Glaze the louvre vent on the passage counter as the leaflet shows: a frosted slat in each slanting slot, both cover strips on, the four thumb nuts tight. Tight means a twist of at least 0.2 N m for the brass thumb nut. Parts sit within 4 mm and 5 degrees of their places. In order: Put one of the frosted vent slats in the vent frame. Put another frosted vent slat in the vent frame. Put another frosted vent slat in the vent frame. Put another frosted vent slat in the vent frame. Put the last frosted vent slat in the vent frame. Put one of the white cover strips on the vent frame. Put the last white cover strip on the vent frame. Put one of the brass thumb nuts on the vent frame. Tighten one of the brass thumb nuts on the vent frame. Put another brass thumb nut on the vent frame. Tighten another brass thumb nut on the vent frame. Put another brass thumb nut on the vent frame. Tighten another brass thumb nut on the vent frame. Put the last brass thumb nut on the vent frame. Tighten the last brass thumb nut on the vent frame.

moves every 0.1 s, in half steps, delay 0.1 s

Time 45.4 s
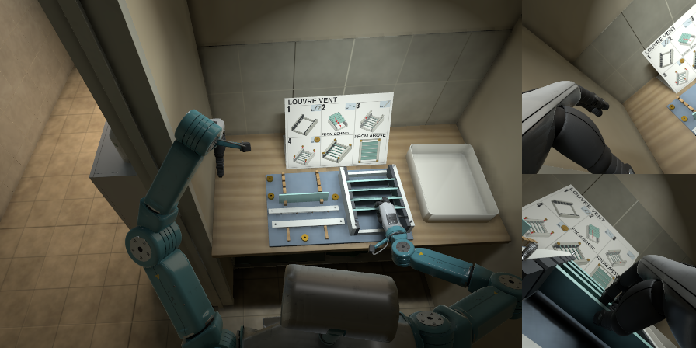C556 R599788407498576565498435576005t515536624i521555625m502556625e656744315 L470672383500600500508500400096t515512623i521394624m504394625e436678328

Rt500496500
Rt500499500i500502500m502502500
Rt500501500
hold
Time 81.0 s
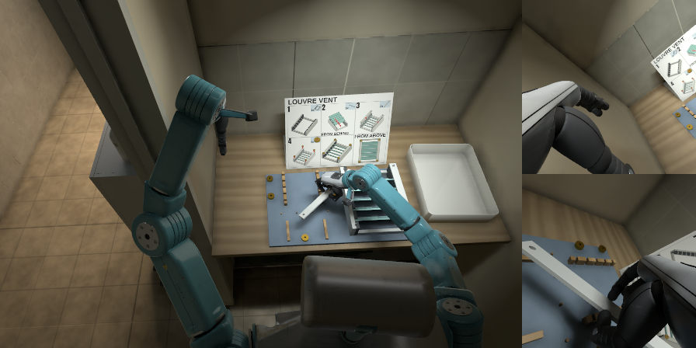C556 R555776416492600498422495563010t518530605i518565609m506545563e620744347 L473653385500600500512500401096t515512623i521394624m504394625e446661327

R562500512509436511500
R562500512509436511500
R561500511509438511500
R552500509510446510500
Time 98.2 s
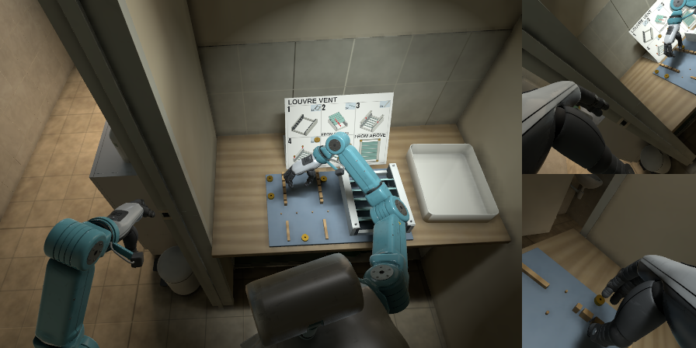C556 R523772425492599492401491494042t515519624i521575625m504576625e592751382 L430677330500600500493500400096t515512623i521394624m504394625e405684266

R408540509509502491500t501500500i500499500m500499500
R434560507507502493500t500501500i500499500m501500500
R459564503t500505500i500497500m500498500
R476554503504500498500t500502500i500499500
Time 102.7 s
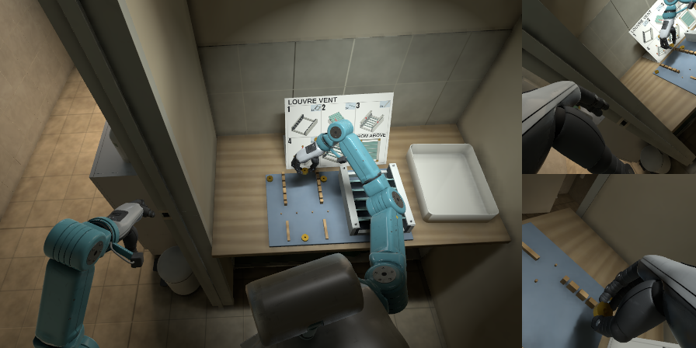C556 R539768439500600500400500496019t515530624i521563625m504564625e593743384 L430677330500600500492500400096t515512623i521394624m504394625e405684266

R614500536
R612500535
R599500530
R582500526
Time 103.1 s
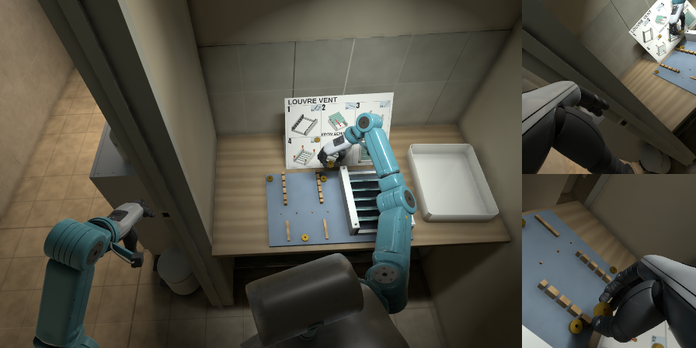C556 R562768446499600500400499495019t515530624i521563625m504564625e598738384 L430677330500600500492500400096t515512623i521394624m504394625e405684266

R562502519
R544506514
R526516508
R512524504
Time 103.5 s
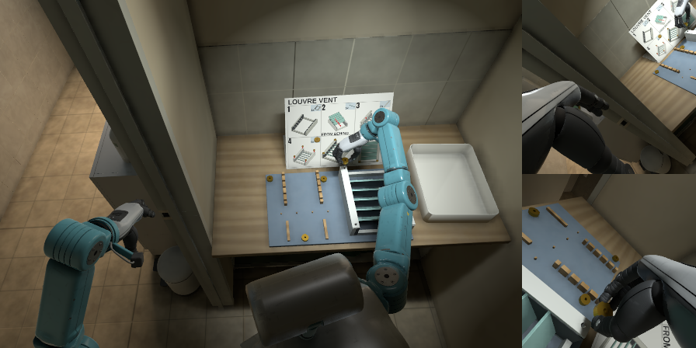C556 R573770449500600500400499495019t515530624i521563625m504564625e597734385 L430677330500600500493500400096t515512623i521394624m504394625e405684266

R503518502
hold
R500500500
hold
R500502500
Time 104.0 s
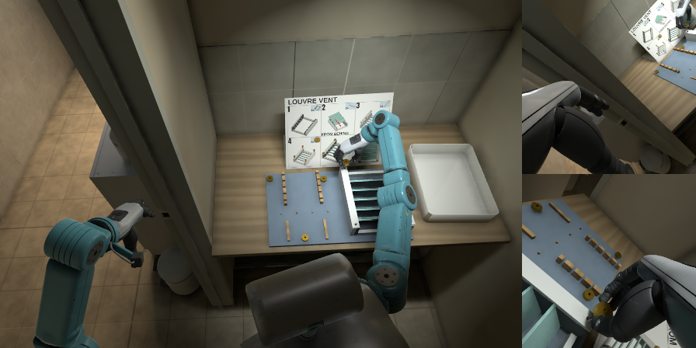C556 R573772449500600500400500495019t515530624i521563625m504564625e597734385 L430677330500600500492500400096t515512623i521394624m504394625e405684266

R499516502
R499528502
R500528500
R500522500
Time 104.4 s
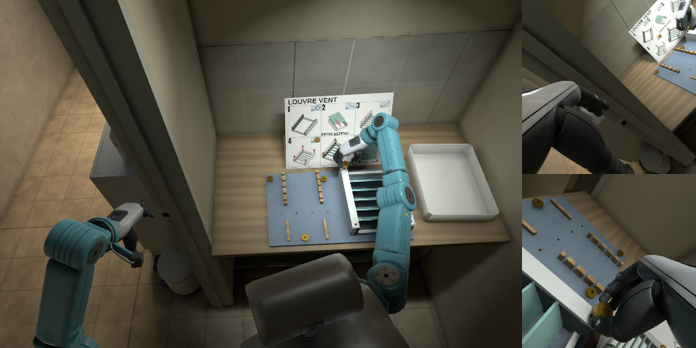C556 R573776449500600500400500495019t515530624i521563625m504564625e596736385 L430677330500600500492500400096t515512623i521394624m504394625e405684266

R500518500
R500516500
hold
hold
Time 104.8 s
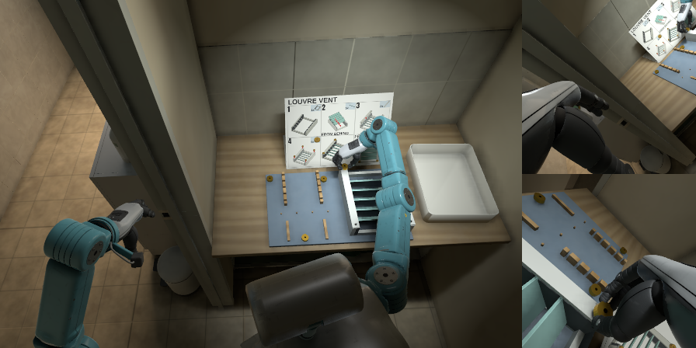C556 R573779449500600500400500495019t515530624i521564625m504564625e596737385 L430677329500600500492500400096t515512623i521394624m504394625e405684266

R500502500
hold
R500502500500504500500
R502502501500528500500
R502502501500554500500e576538458
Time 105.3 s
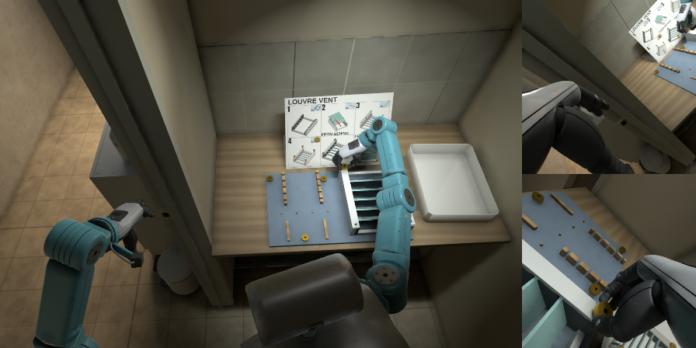C556 R573780449500600500400500503019t515530624i521564625m504564625e599740383 L429677330500600500492500400096t515512623i521394624m504394625e405684266

R500502500500568500500
R500502500500584500500
R499502502500598500500
R499502502502602501500
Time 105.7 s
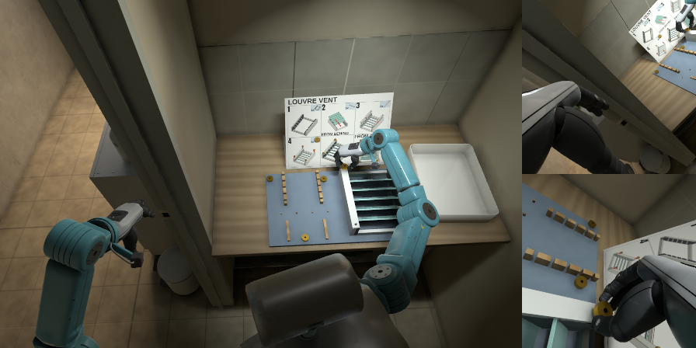C556 R573780449501600499419502559019t515530624i521564625m504564625e616744372 L430677329500600500492500400096t515512623i521394624m504394625e405684266

R499502502500600503500
R499502502500600503500
R499502502502602501500
R500502503501606498500
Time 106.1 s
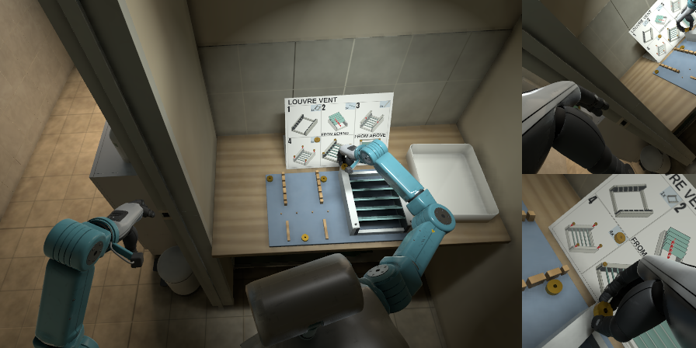C556 R572780450500600500480500598019t515530624i521564625m504564625e621743369 L430677329500600500493500400096t515512623i521394624m504394625e405684266

R500502503500610500500
R502502504500612500500
R502502504500612500500
R500502503500596497500
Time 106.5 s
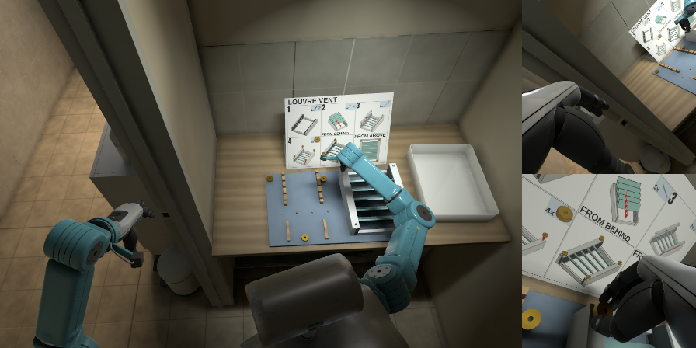C556 R572780450499600500548501588019t515530624i521563625m504563624e611749374 L430677329500600500493500400096t515512623i521394624m504394625e405684266

R500502500500554497500
hold
hold
hold
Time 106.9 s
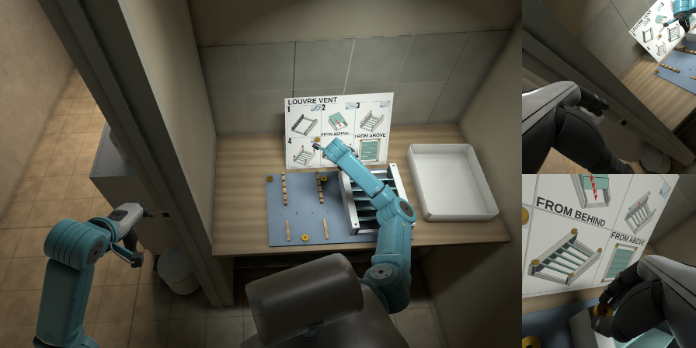C556 R572780450500600500575500567019t515530624i521563625m504563624e599751379 L430677330500600500492500400096t515512623i521394624m504394625e405684266

Rt500507498i500496499m500498500
Rt500501500i500499500m500499500
Rt500499500i500501500m500501500
Rt500498500i500502500m500502500
Rt500498500i500502500m500503500
Rt500498500i500503500m500503500
Rt500497500i500504500m500503500
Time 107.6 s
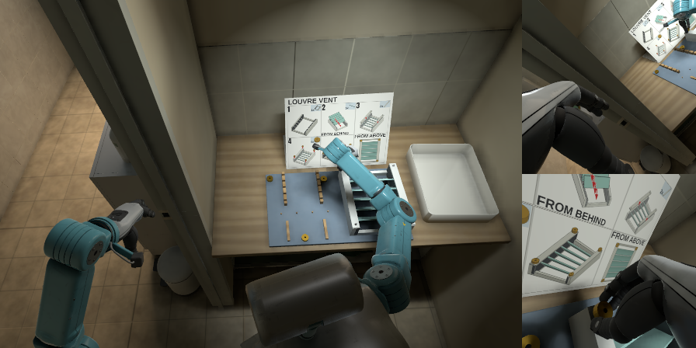C556 R572780450500600500574500567023t515527624i521565625m504565625e599751379 L430677330500600500492500400096t515512623i521394624m504394625e405684266

Rt500497500
Rm500502500
hold
R502500501500484500500t501500500
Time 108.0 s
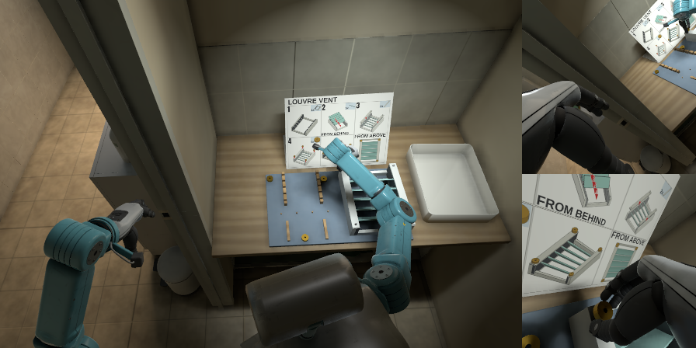C556 R572780450500600500574500567030t515524624i521569625m504569625e599751379 L430677330500600500492500400096t515512623i521394624m504394625e405684266

R503500500500442500500t500501500i500499500
R504500498500406500500
R502498497500390500500
R500498497499388502500
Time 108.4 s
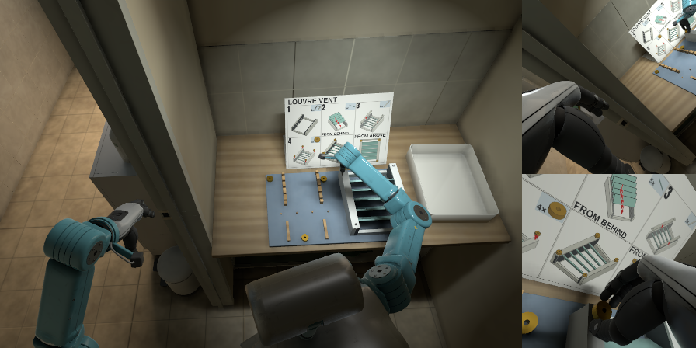C556 R573780450501600500526500597029t515525624i521568625m504569625e614748372 L430677329500600500492500400096t515512623i521394624m504394625e405684266

R498500499500390503500
R500500500500394503500t500499500e538464480
R502498501500398503500
R502498501500402503500
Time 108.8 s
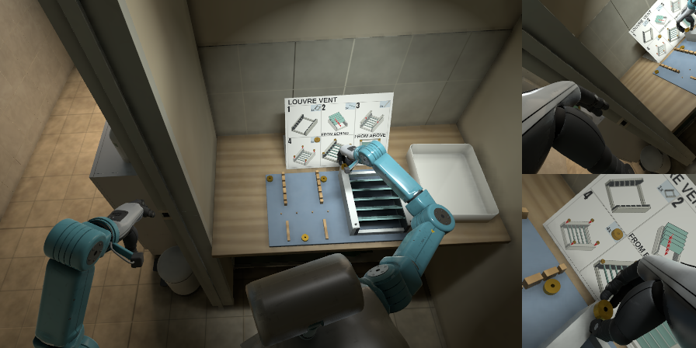C556 R573780450501600499450501587029t515525624i521568625m504569625e621742368 L430677329500600500492500400096t515512623i521394624m504394625e405684266

R500500503502402501500
R500500503500400500500t500501500i500499500
R499500502500408500500i499500500
R498500499500422500500t501505499i500497499m501499500
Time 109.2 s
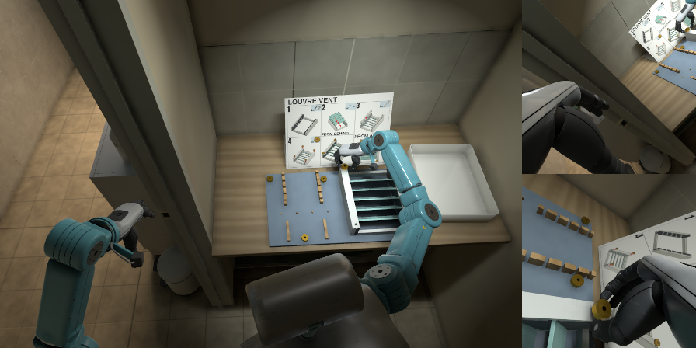C556 R573780450500600500409500541029t515525624i521568625m504569625e614744374 L430677330500600500493500400096t515512623i521394624m504394625e405684266

R500500500501430498500t500503500i500497500m500498500
R500500500501452498500t500504500i500496500m500496500
R498500499500502497500i500502501m500496501
R503500500500546497500t500501500i500501500m500501500
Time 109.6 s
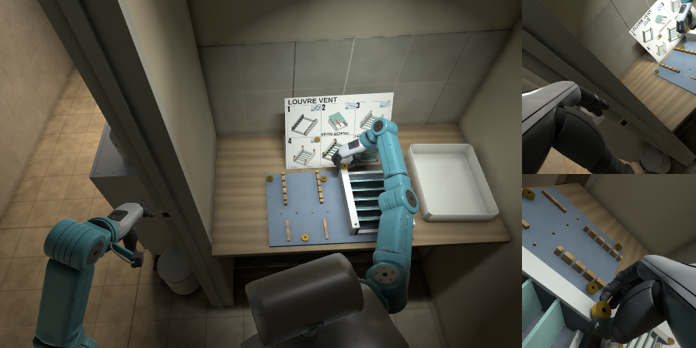C556 R573780450500600500400500506024t515527624i521565625m504566625e600740383 L429677330500600500493500400096t515512623i521394624m504394625e405684266

R503500500500564500500t500505499i500498499m500501500
R500500500500576500500t501511497i500491498m500497499e582514450
R500500500500592500500t501512497i500490498
R498500499502598501500
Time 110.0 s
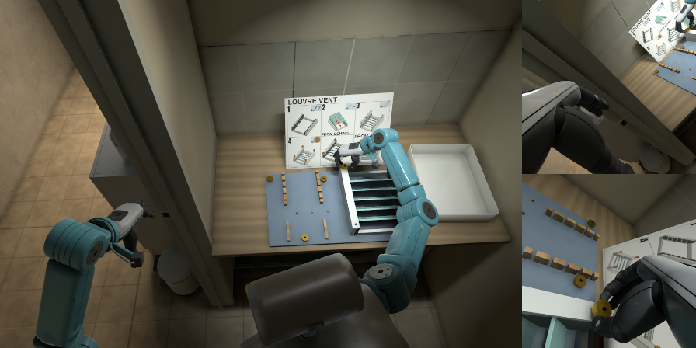C556 R573780450501600499419501558019t514530624i522565625m504564625e616743372 L430677330500600500493500400096t515512623i521394624m504394625e405684266

R498498499502598501500
R497500500500598503500
R497500500500602503500t503509498e494510501
R499500502500606503500t504508498i499493498
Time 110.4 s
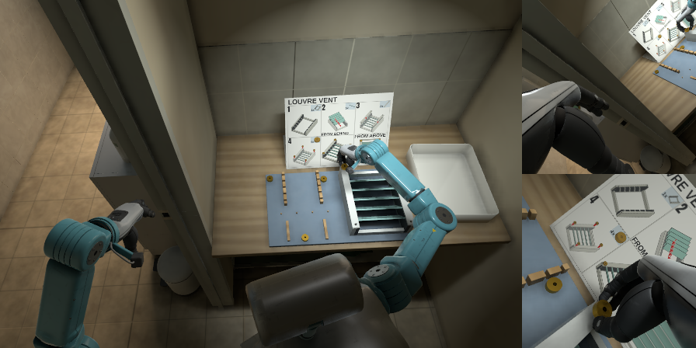C556 R573780450501600500478500597019t513530624i522565625m504564625e621742368 L430677329500600500492500400096t515512623i521394624m504394625e405684266

R499500502500610500500t504507498i499494498m500500499
R499500502500612500500t502505499i499496499m500500499
R500500503500614500500t500502500i500499500m500501500
R499500502498586499500t499500500i500501500m500501501
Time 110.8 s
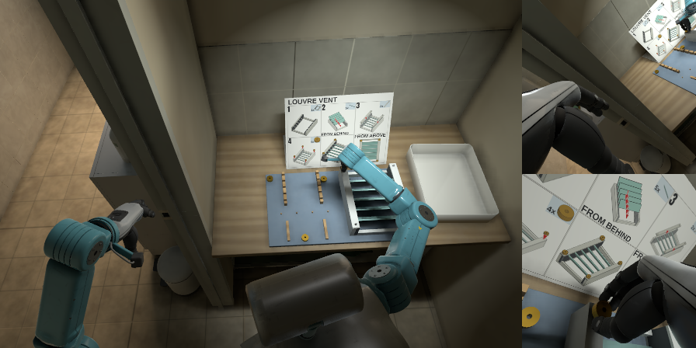C556 R573780450499600500555500584021t514528624i521564625m504564624e607750376 L430677329500600500493500400096t515512623i521394624m504394625e405684266

R499500502498504499500t500499500i501503500m500502501
R500502500498428499500i500503500m500503500
R502500497498394499500t501498500i500504500m500503500
R501500498500388500500t500499499
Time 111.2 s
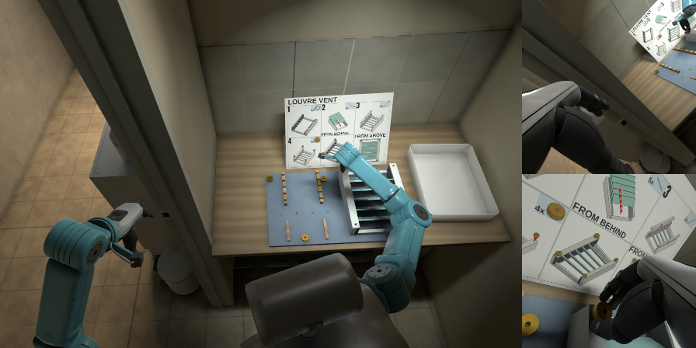C556 R573780450500600500528500596026t514527624i522568625m504567625e613748373 L430677329500600500492500400096t515512623i521394624m504394625e405684266

R500500500499390502500
R500500500499392502500m500501500e538462480
R501498498500398503500t501499500
R502496501500402503500t501499501
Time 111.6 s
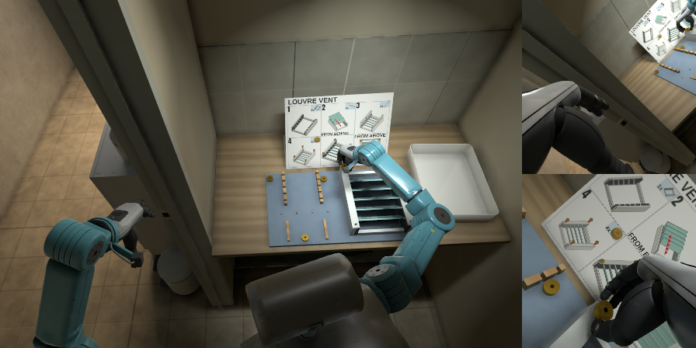C556 R573780450501600500452501588028t514526624i522569625m504568625e622741368 L430677329500600500492500400096t515512623i521394624m504394625e405684266

R503500502499402502500
R500500503499400502500i499500500
R499500502502408501500t501501500
R498500499502422501500t501505499i499497499m500499500
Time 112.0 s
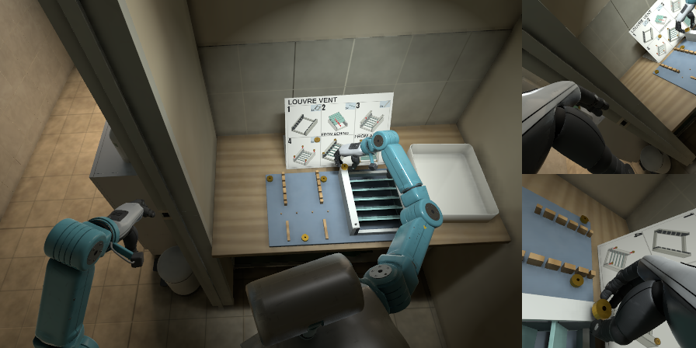C556 R573780450500600500410500543029t514525625i521569625m504568625e614743374 L430677330500600500493500400096t515512623i521394624m504394625e405684266

R500500500500432500500t501503500i500497500m500498500
R500500500501446498500i500499500m501500500
R498500499500492497500t500505499i500498500m500499500
R500500500500540497500t501510497i500494498m500497499
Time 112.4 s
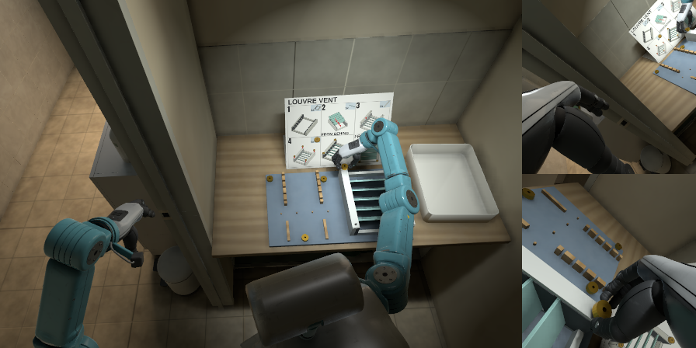C556 R573780450500600500400500504025t515527624i521567625m504567625e599739383 L429677330500600500493500400096t515512623i521394624m504394625e405684266

R503500500501562498500t501512497i500493498
R500498500500574500500
R498498499500588500500e580498448
R498498499500596503500i499494499m500499500
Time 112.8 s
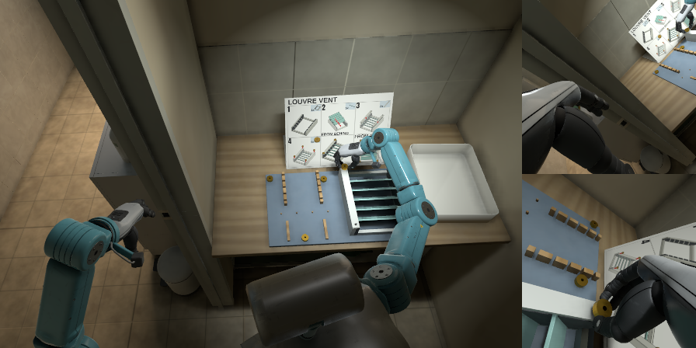C556 R573780450501600500412501548020t514531624i521566625m504564624e611744376 L430677330500600500492500400096t515512623i521394624m504394625e405684266

R497498498500598503500i499493499m500499500
R496498499500598503500e519506484
R497500500500602503500
R499500502499606502500t503510498i500492498m500498500
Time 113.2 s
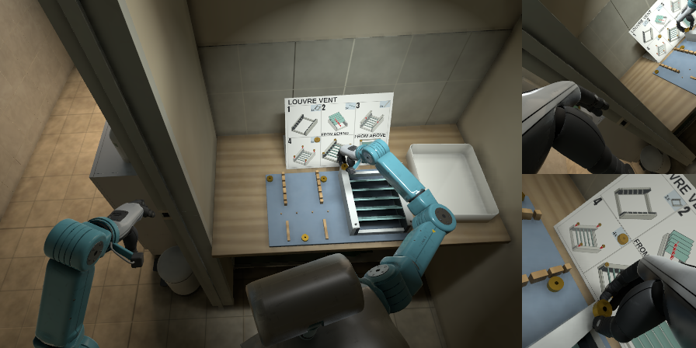C556 R573780450500600500474500597019t514531624i521565625m504564624e621743368 L430677330500600500493500400096t515512623i521394624m504394625e405684266

R499498502500610500500
R499500504500612500500t503508498i500495499
R499500504500612500500t501503499i500499500m500500499
R499500502498606499500t500500499i500502500m500502500
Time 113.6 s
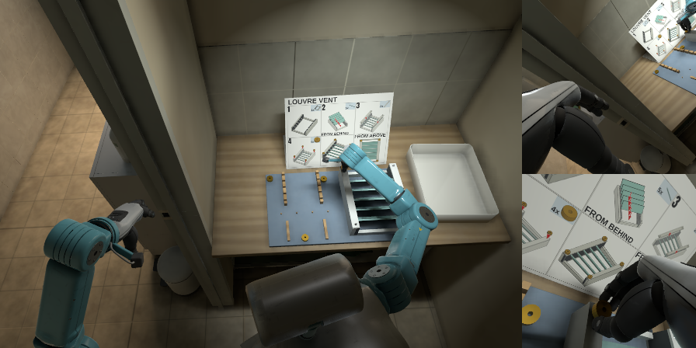C556 R573780450499600500542500591020t514529624i521564625m504563624e613749373 L430677329500600500493500400096t515512623i521394624m504394625e405684266

R500498500500568497500t500500499i500503500m500503500
R498498499500526497500
R501500498498506499500i500501500m500501500
hold
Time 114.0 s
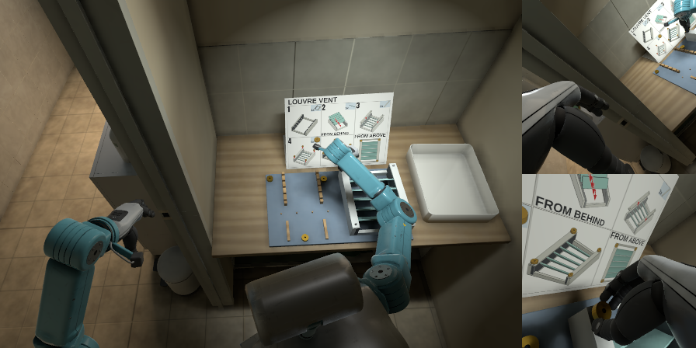C556 R573780450500600501575500566024t513528624i521567625m504565624e599752379 L430677329500600500492500400096t515512623i521394624m504394625e405684266

R500502500498492499500t501500500i499501500m500501500
R500502500500454500500
R500502500500414500500
R501500498500392500500i500501500
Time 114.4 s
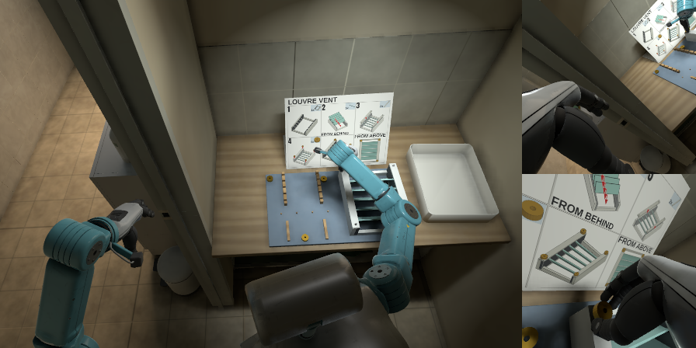C556 R573780450500600500550500586025t514527624i520568625m504566624e607751375 L430677330500600500492500400096t515512623i521394624m504394625e405684266

R501498498499388502500t499500500
R498498499499390502500
R498498499500392503500e545462478
R500498500500396503500t500499500m500501500
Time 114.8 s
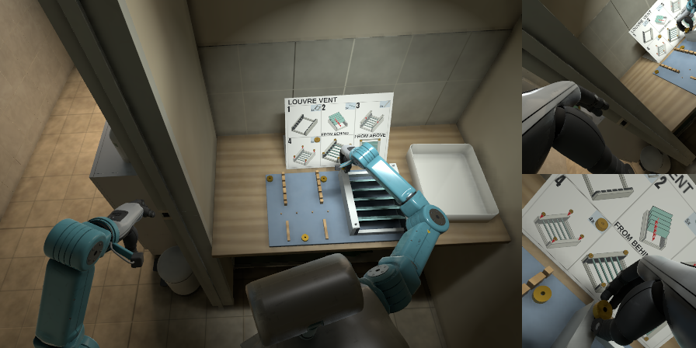C556 R572780450501600499473501596026t514527624i521569625m504566624e621744368 L430677330500600500492500400096t515512623i521394624m504394625e405684266

R503498502500400503500t501498501m500502501
R502500501499402502500
R502500501500400500500
R499500502502404501500t501501500i501499500
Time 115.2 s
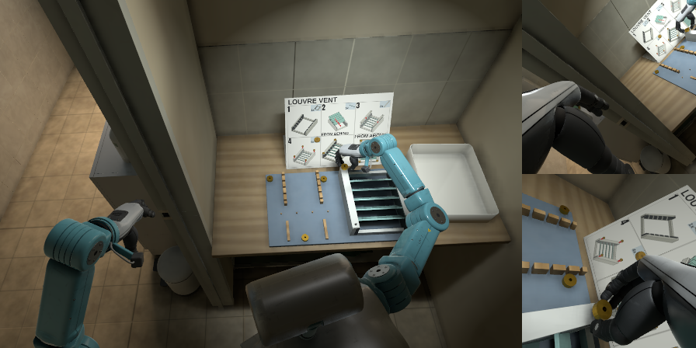C556 R573780450500600499416501554029t514525625i521569625m504568625e615745373 L430677330500600500493500400096t515512623i521394624m504394625e405684266

R497500500502418501500t501506499i500498500m500499500
R498500499501430498500t501503500i500499500
R500500500501442498500
R500500500501486498500t500505499i500498500m500499500
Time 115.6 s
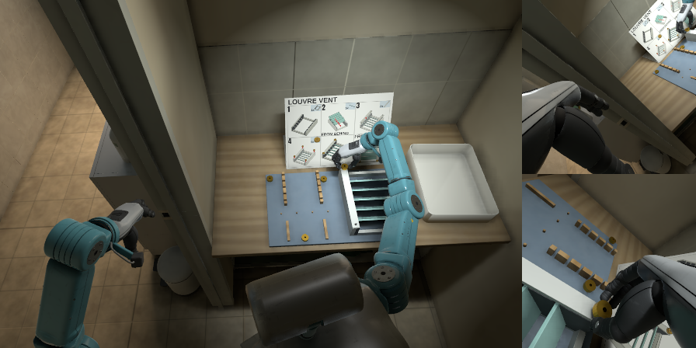C556 R573780450499600500400499503025t516527625i521567625m504567625e599740383 L430677330500600500493500400096t515512623i521394624m504394625e405684266

R500500500500534497500t500510497i500495498m500498499
R503500500500560497500t501512497i500494498m500497499
R500500500500574500500t501511497i500494498m500496499e580516451
R500498500500590500500
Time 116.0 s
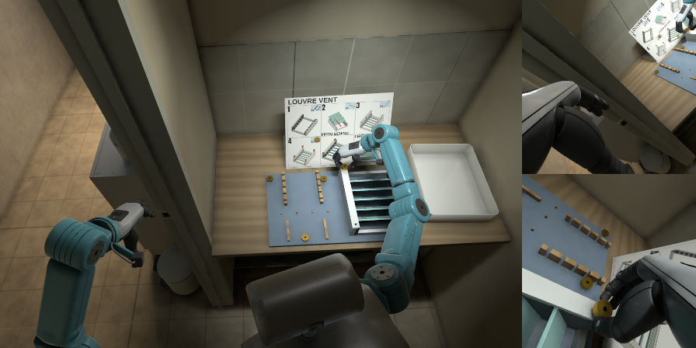C556 R573780450501600500405501532020t514530624i521565624m504565624e607744379 L430677330500600500492500400096t515512623i521394624m504394625e405684266

R498498499500600503500
R497498500500600503500t502509498i499494499
R497498500500598503500i499493499e521496483
R497500500502602501500
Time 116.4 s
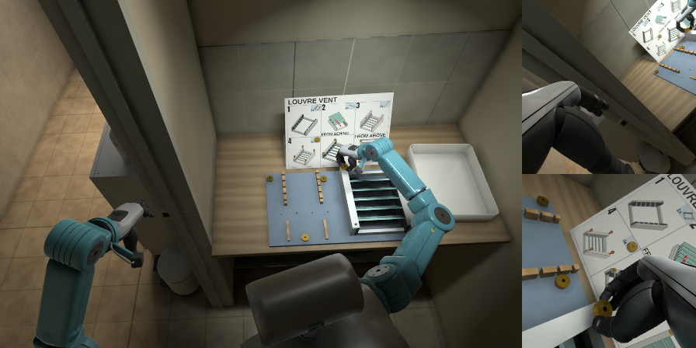C556 R573780450501600500449501586019t514530624i521565625m504564624e621742369 L430677329500600500492500400096t515512623i521394624m504394625e405684266

R499500502500606500500t503511498m500498500
R500500503500610500500
R500500503500612500500t502508498i500495499
R500500503500614500500t500503499i500499500m500500499
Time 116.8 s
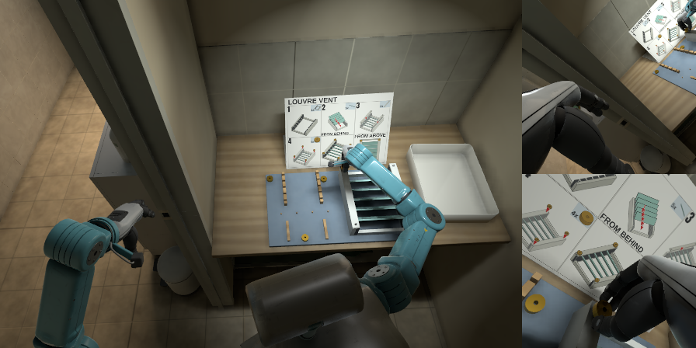C556 R573780450500600500533500594019t515530624i521565625m504563625e613748373 L430677329500600500493500400096t515512623i521394624m504394625e405684266

R500500503500598500500t500501500i500499500
R500500500498522499500t500501499i500501500m500502500
R500500500498440499500t501500499i500502500m500502500
R502502497498398499500t501499499i500503500m500503500e586468460
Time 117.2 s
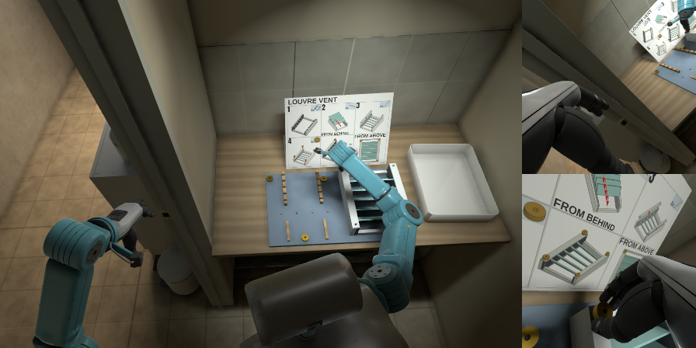C556 R573780450500600500550500587022t514528624i521565625m504564624e608751375 L429677330500600500492500400096t515512623i521394624m504394625e405684266

R502500497498388499500i500503500
R501500498500390500500t499499500
R498500499499392502500
R500500500499396502500t500498500m500501501e517478493
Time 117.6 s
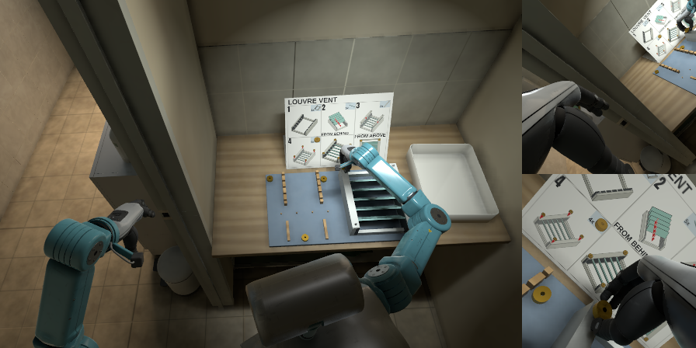C556 R573780450501600500482500598026t514527624i521568625m504567624e619744369 L430677330500600500492500400096t515512623i521394624m504394625e405684266

R502498501500400503500m500502501
R503498502499402502500t501499500i500501500
R502500501499400502500
R499500502499404502500t501503500i500497500m500497500
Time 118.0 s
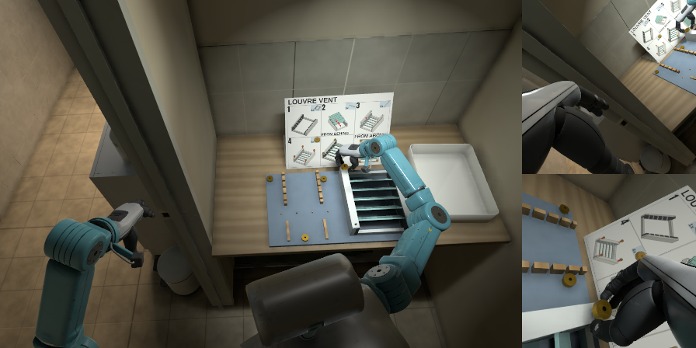C556 R573780450501600500421501561028t514525624i521568625m504568625e619743370 L430677329500600500492500400096t515512623i521394624m504394625e405684266

R497500500502418501500i500498500m500499500
R497500500500428500500t500500501i500499500
R500500500501442498500t500500501i500499500m500500501
R498500499501486498500t500503500i500497500m500499500
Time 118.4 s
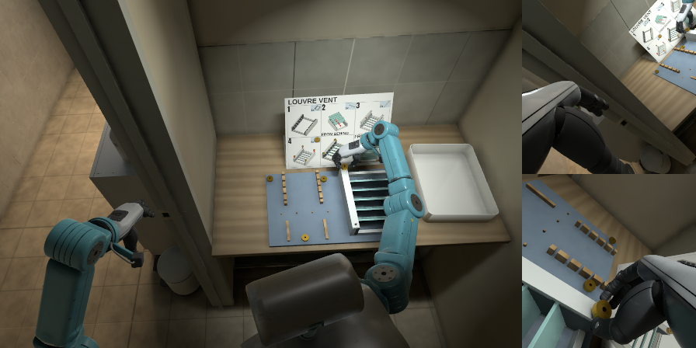C556 R573780450499600500400499503026t515526624i521567625m504567625e599739383 L430677330500600500493500400096t515512623i521394624m504394625e405684266

R501500498500536497500t501509498i500494499m501497499
R503500500498560499500t501512496i500493498m501496498
R500500500500572500500t501510497
R500500500500588500500i499492498m500497500e583502448
